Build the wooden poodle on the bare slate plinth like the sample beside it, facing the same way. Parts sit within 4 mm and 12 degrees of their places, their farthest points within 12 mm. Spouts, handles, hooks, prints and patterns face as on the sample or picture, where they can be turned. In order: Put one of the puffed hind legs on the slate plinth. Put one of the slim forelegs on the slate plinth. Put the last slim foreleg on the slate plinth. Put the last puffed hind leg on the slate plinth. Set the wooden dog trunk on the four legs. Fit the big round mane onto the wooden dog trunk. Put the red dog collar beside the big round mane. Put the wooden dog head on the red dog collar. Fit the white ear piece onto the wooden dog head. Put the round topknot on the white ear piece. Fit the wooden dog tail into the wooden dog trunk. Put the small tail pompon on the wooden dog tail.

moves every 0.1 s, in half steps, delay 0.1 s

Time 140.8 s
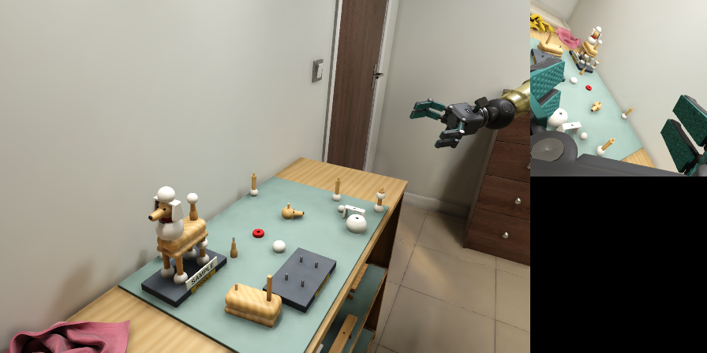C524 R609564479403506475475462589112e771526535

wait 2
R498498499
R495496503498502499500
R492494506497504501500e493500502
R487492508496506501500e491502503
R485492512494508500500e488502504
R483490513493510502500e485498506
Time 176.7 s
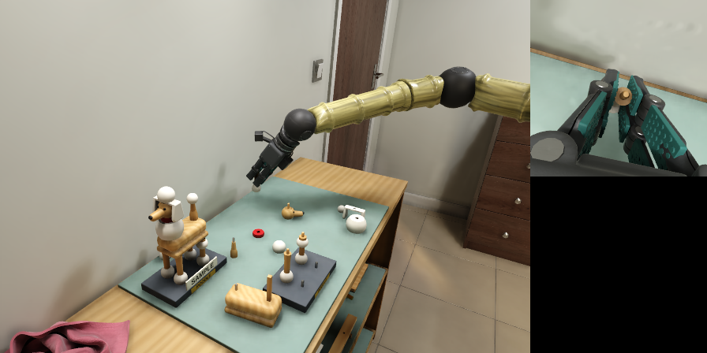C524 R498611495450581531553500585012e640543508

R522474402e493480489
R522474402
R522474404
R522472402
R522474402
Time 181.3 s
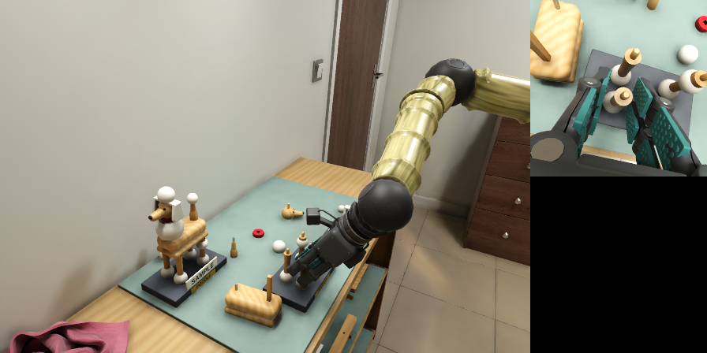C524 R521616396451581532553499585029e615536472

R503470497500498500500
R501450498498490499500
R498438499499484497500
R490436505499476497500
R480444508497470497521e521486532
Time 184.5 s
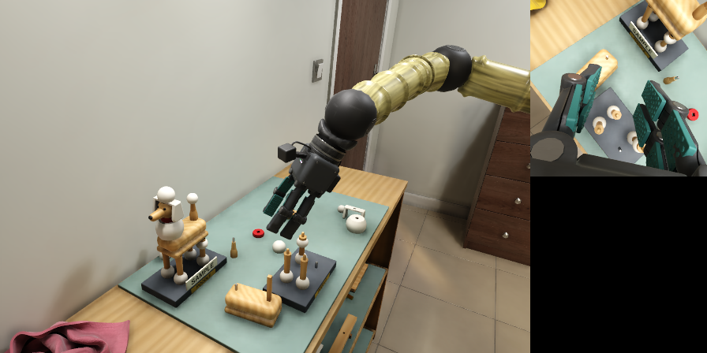C524 R508587397450587495491500600050e618529487

R508500545500508500500 B500500520
R509498549500508500500 B500500521
R510500552500508500500 B500500521
R512500559500508500500 B500500522
R512500559500508500500e525504538 B500500522
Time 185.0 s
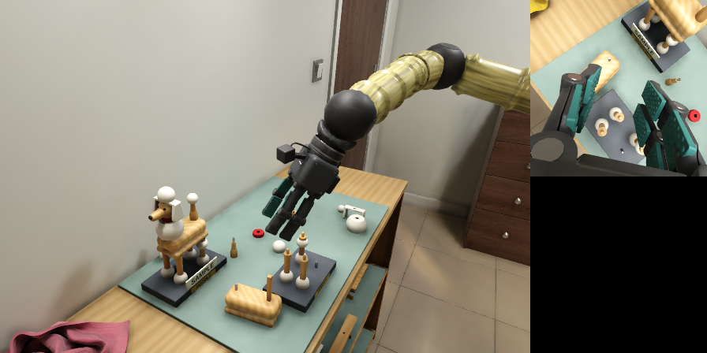C524 R507587395450587495491500600050e614528488

R512500559502508501500e525504538 B500500523
R511500563503508499500 B500500524
R511500561501510498500 B500500524
R512500565500510500500 B500500524
R513500568500510500500 B500500524
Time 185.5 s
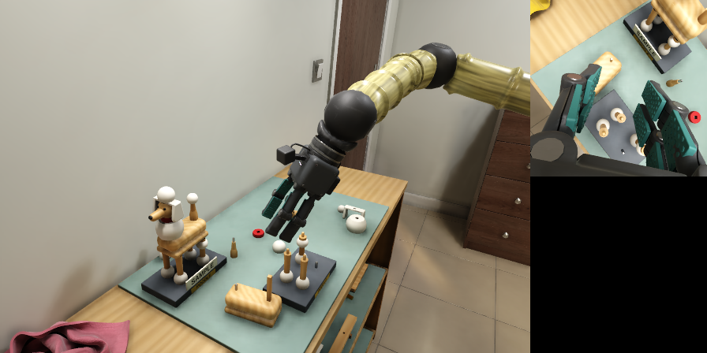C524 R507587394450587495490500600050e610528491

R513500568500510500500 B500500524
R511498567500510500500 B500500525
R512498565501510498500e530502542 B500500524
R514500566501510498500e530504542 B500500524
R511500567500510500500e530504542 B500500524
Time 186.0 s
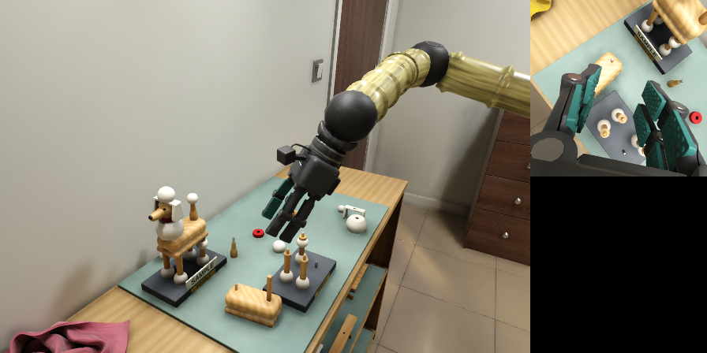C524 R507587394450587495491500600050e606528493

R511498567500510500500 B500500524
R512500565500508500500 B500500523
R512500565502508501500 B500500523
R512500565502510501500 B500500522
R511500563501510498500 B500500521
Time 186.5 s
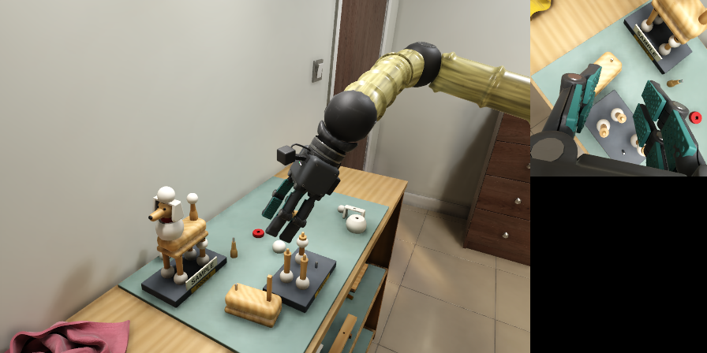C524 R507587394450586495490500600050e603528496

R512500559501508498500 B500500520
R512500559500508500500 B500500520
R511500556500508500500e528508537 B500500519
R509500554500508500500 B500500518
R510500552500508500500 B500500517
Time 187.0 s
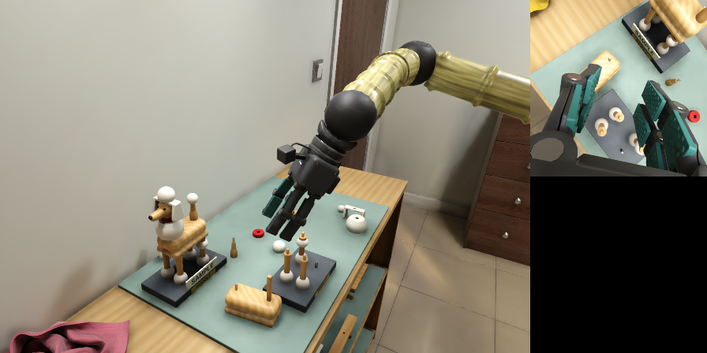C524 R507587395450587495491500600050e601529498

R509498549500508500500 B500500515
R510498546500508500500 B500500514
R509500543501506498500 B500500513
R508500539501506498500 B500500512
R507498536500506500500 B500500510
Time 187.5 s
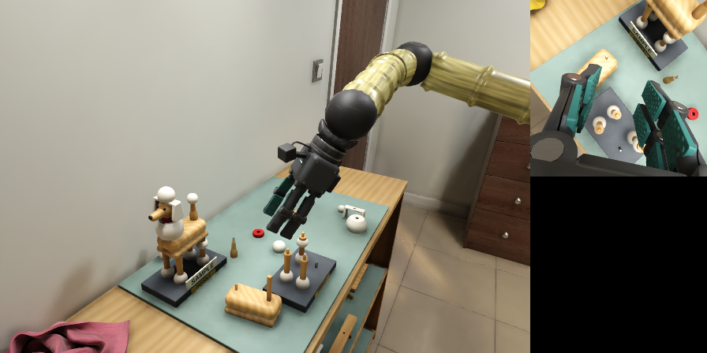C524 R507587397450587496492500600050e600528501

R506498532 B500500509
R505500529502504501500e514508520 B500500507
R505500523 B500500506
R504500520500504500500 B500500505
R503498516
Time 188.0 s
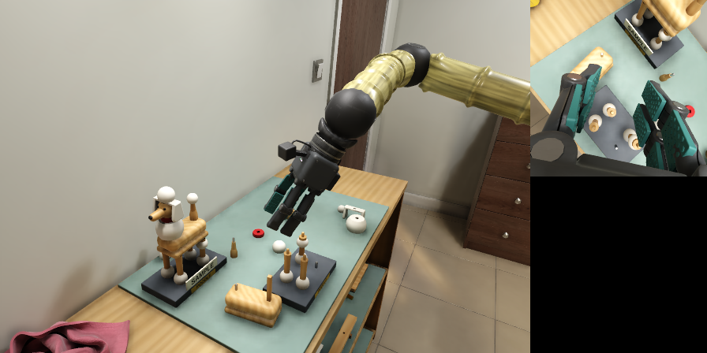C524 R508587399450586496493500600050e600530503

R504500514500502500500 B500500501
R503500509
R502500507
R501498504500502500500
hold
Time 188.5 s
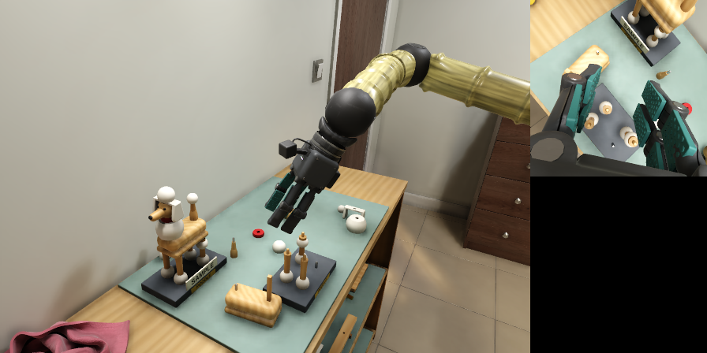C524 R508587402450586497494500600050e602530504

R500500500
hold
hold
R498498499
R488496504501492498500
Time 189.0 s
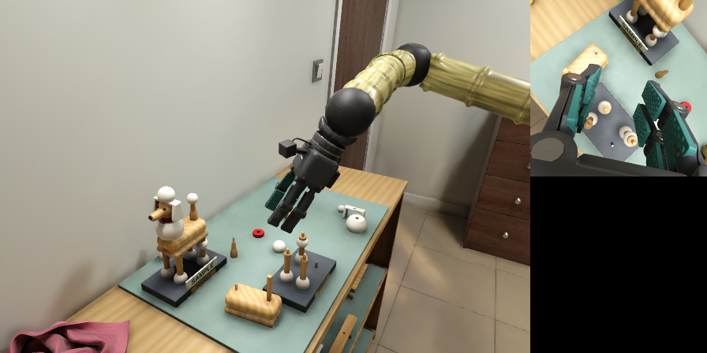C524 R508587402450586497495500600050e602530504

R476496509501484498500
R461494516499476496500
R449490519500470494528
R446488522502468494500
R445490519501466496500
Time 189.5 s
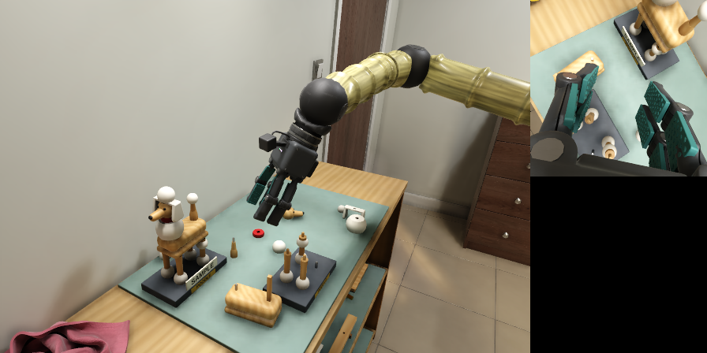C524 R497585407456589487472500596076e601531504

R444490521502466494500
R444490521502466494500
R447490520503468497500e477518480
R446488522503468497500
R446490522504466495500
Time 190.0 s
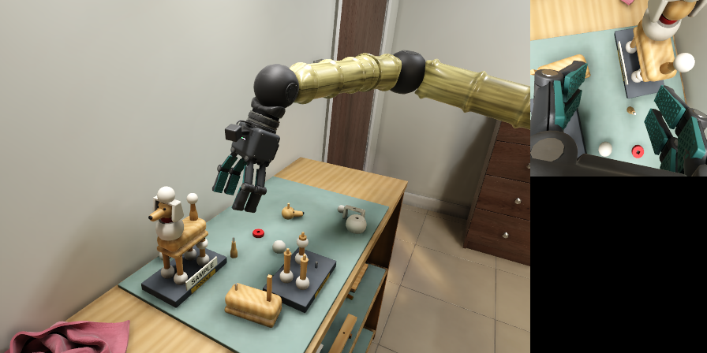C524 R482582413467591476443500582078e596535499

R444488521503466497500
R445490519505468497500
R447492520505468497500
R449504519505470497500
R456518517505474497500
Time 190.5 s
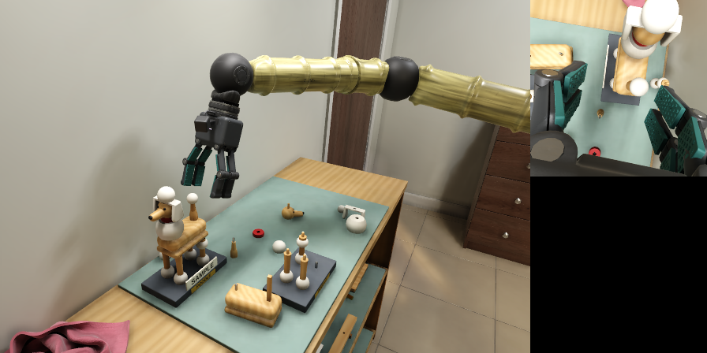C524 R467581419479593471420501561078e587538488

R473530512504482499500
R488530504
R497516501
R501504498
hold
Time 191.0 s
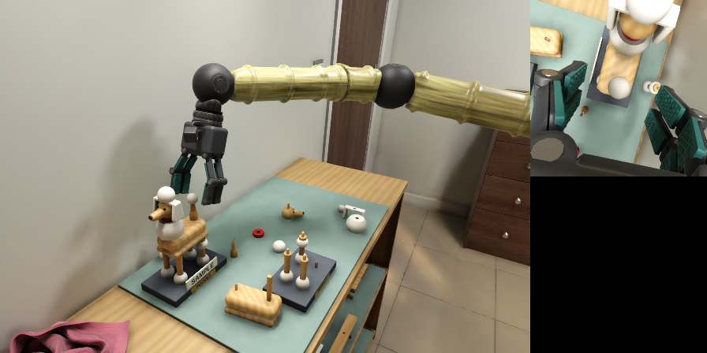C524 R463586421482594471416500554078e584541484

hold
R496514492
R491528482500498500497
R486542472
R483548469
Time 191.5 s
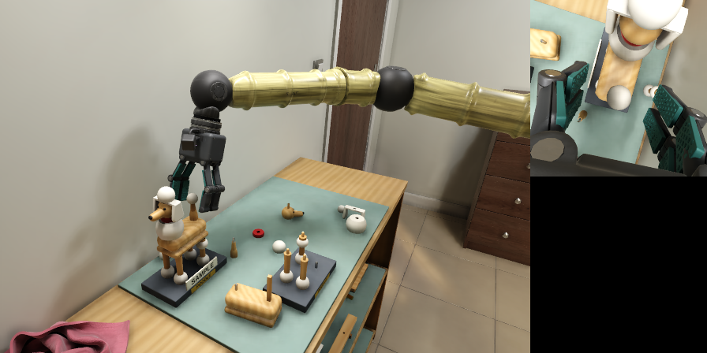C524 R461592417482594471415500553075e582543481

R484546471
R487538477499500502500
R491530482
R494520487
R496508492
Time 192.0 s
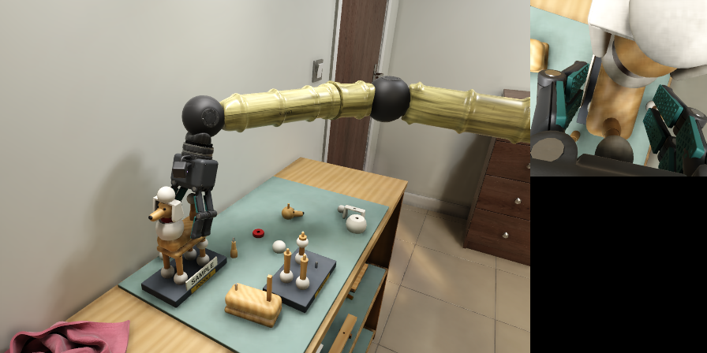C524 R458602412482594471415500553075e579548476

R499502496
hold
hold
R500500500500500500460
R500500500500500500460
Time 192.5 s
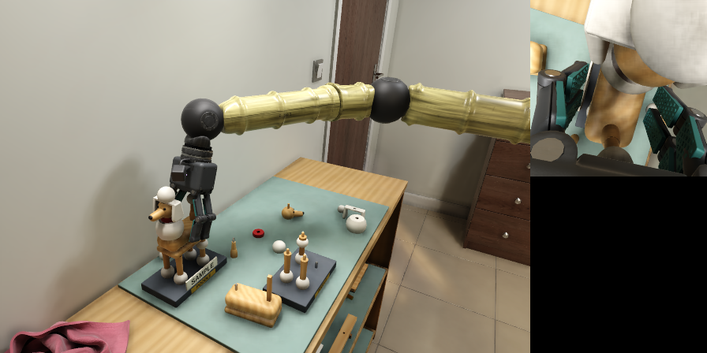C524 R458602411481594471415500553074e579548475

R500498500500500500460
R501498498500500500460
R501498498500500500490
R501498498500500500490
R501498498500500500490
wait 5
R500490500
R503484499
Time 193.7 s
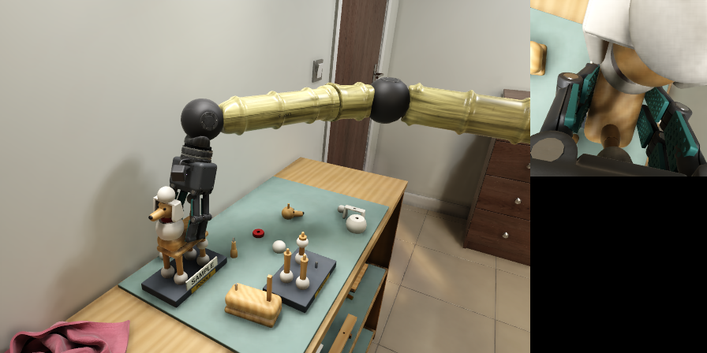C524 R458602411482594471415500553054e579548475

R511480493
R522478486
R532482481
R534488480
R531494483
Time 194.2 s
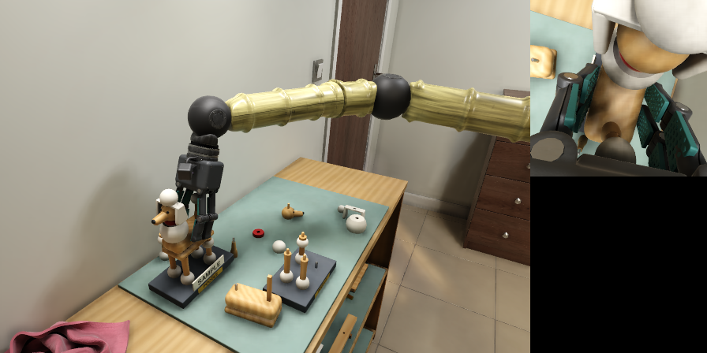C524 R463600408481594471416499554054e581546479

R526494486
R516500491
R508504496
R503508499
R501508498
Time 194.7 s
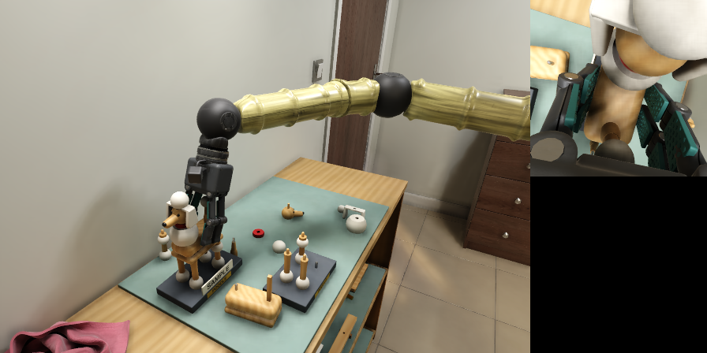C524 R467601406481594471415500553053e582546481

hold
hold
R501498496
hold
hold
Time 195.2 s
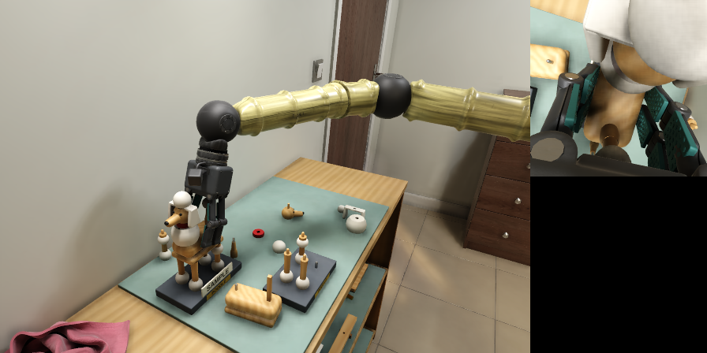C524 R467602406482594471415500553053e582546481

hold
R499500496500500500519
hold
hold
hold
hold
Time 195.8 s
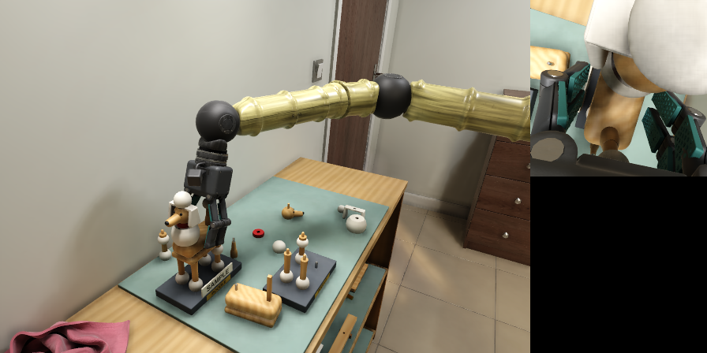C524 R466602405482594470415500553072e582547481

hold
hold
hold
R504490506
R510478514e509498516
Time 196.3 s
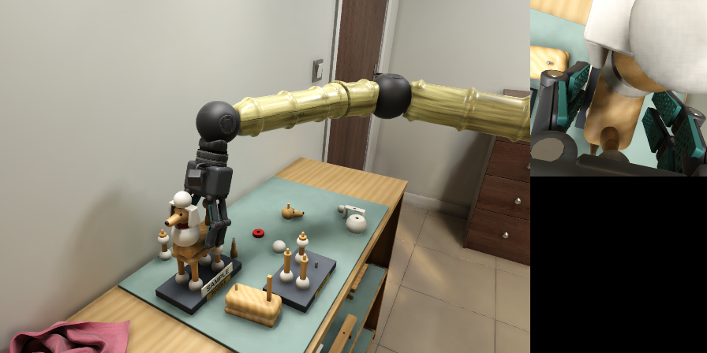C524 R467602406482594471415500553072e582546481

R514464522
R516456527
R518452527
R518456527
R514462522
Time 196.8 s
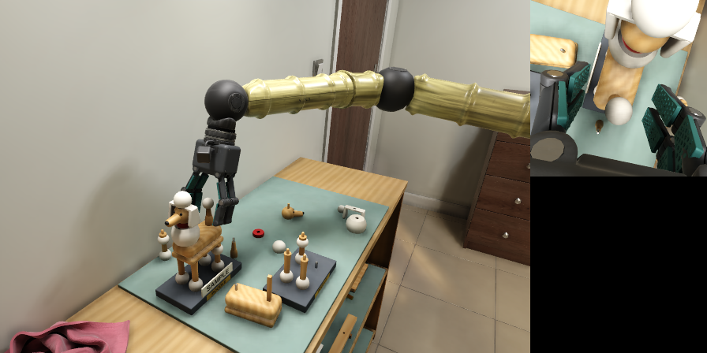C524 R471590413481594471415500553072e587542488

R510472514
R506486508
hold
hold
hold
hold
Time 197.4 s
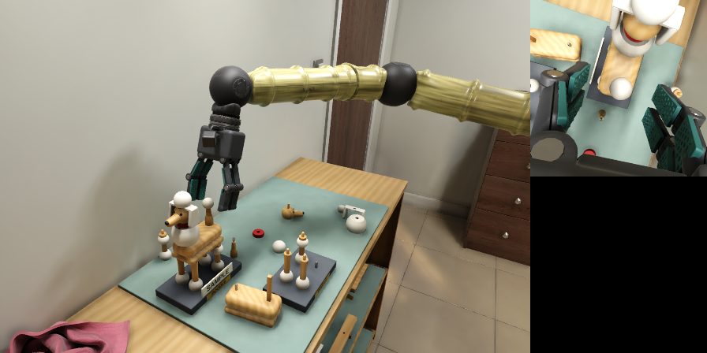C524 R473587415482594470415500553072e588540490

R501498498502500501500
hold
hold
R501498498
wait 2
R502484501500504500500
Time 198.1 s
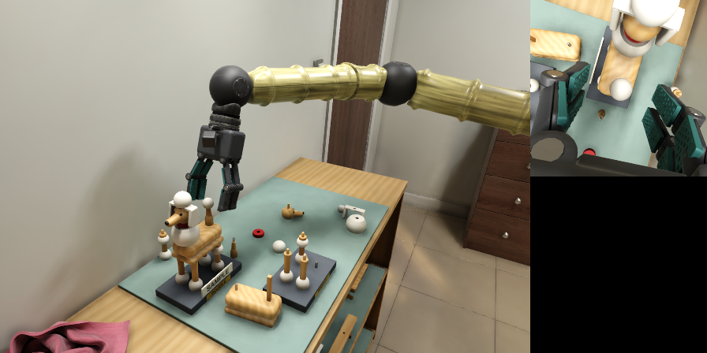C524 R473587415482594471415500553072e588540490

R501470504500510500500
R498464506500520500500
R497468503500530500500
R493474502500536500500
R491480501500536500466
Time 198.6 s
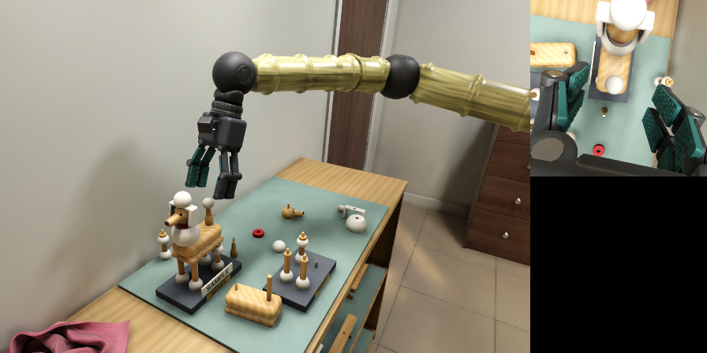C524 R472579417476594476429500570072e589534490

R492488499499536502500
R492490499499536502500
R492490499500536500500
R492492499500536500500
R490492499499536502500
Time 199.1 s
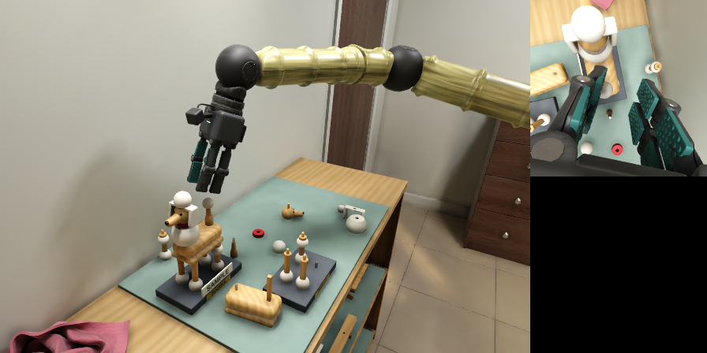C524 R469576417468594485457500590038e589529488

R489492501499536502500e494488487
R491494501500536500500e492490485
R490496499502536501500e493488483
R488498498501536503500
R487498500501538503500
